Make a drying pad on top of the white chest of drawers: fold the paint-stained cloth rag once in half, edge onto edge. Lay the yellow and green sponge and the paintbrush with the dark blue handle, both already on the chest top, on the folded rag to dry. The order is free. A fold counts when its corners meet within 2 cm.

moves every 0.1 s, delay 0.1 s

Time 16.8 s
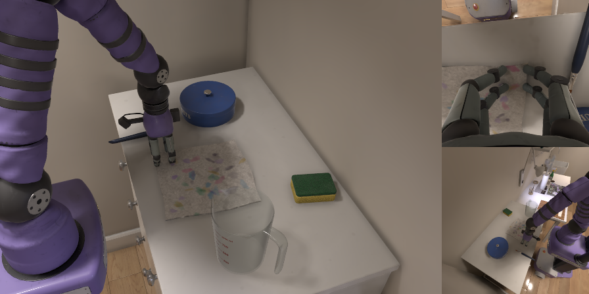C543 R465695451500600499472501596024t518480647i518520646m482520646r482480647e432566414

R501502497t500505500i500495500m500495500r500506500
R501502497t500505500i500495500m500495500r500505500
R500502497t500505500r500505500
R500502497t500505500i500496500m500496500r500505500
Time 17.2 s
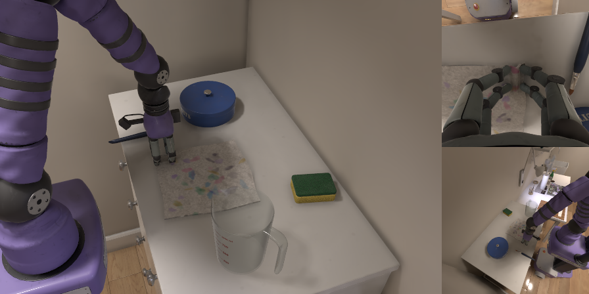C543 R465695450500600499472501596013t518486646i518515646m482515646r482486647e432566413

R500502497t500505500i500496500m500496500r500505500
R501502497t500505500i500496500m500496500r500505500
R501502497t500505500i500495500m500496500r500505500
Rt500506500i500499500m500495500r500506500
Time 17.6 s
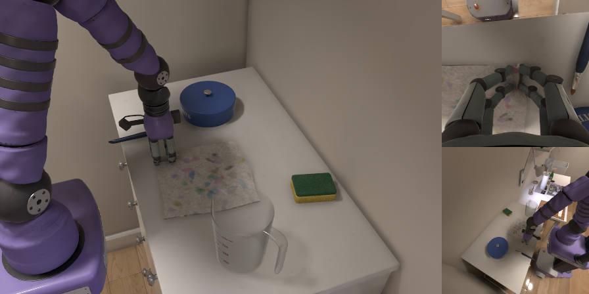C543 R466695449500600499472501596008t518490647i518514647m482512647r482491647e432566413

R500502498t500506499m500495500r500506499
Rt500501499m500494500r500507499
Rm500498499r500507499
Rt500509496i500489496m500490495r500511495
